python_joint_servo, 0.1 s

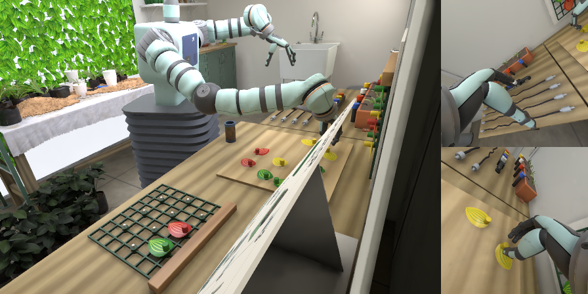R joints 52 43 -15 55 97 -86 -22, 627 -342 46, -1 0 -100, 70 71 -1, 19, tips 13 23 105, 20 56 105, 6 55 106. L joints 93 36 -64 111 101 -122 131, 468 -3 224, 0 0 -100, -100 0 0, 81, tips 13 10 103, 18 -89 104, 3 -90 105. Torso joints 260. Camera 500 -1109 412, -24 86 -45, 97 23 -7
right.servo_j([0.906, 0.750, -0.253, 0.954, 1.695, -1.504, -0.381])
right.gripper.move(0.019)
right.move_thumb(0.013, 0.023, 0.105)
right.move_index(0.020, 0.056, 0.105)
right.move_middle(0.006, 0.055, 0.106)
left.servo_j([1.629, 0.629, -1.113, 1.933, 1.756, -2.136, 2.290])
left.gripper.move(0.081)
left.move_thumb(0.013, 0.010, 0.103)
left.move_index(0.018, -0.089, 0.104)
left.move_middle(0.003, -0.090, 0.105)
torso.move(0.260)

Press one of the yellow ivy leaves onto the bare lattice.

right.servo_j([0.893, 0.735, -0.251, 0.935, 1.679, -1.473, -0.419])
right.gripper.move(0.011)
right.move_thumb(0.013, 0.028, 0.105)
right.move_index(0.020, 0.051, 0.105)
right.move_middle(0.006, 0.049, 0.106)
